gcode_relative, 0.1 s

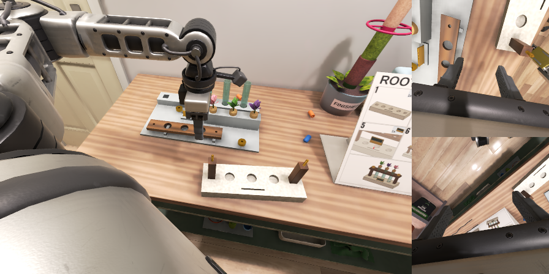R 296 -170 321, 0 0 -100, 0 100 0, 110. L 350 277 143, 0 0 -100, -83 -55 0, 60. Base. Head 40 49. Camera 100 50 486, 50 42 -75, 64 -77 0

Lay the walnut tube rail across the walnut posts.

T2 G91 G1 X10.6 Y17.6 Z-9.1 A0.2 B-0.2 C-0.6 S60.0
